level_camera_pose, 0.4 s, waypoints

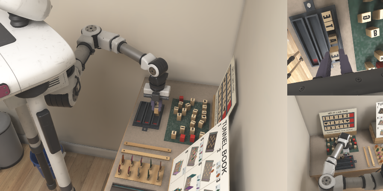R 56 892 969, 0 100 0, 98 0 -21, 19. Base. Camera 966, 0 65 76, 100 0 0
R514723492500600500598500479019 B500500500

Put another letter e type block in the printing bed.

R514731492500600500598500479013
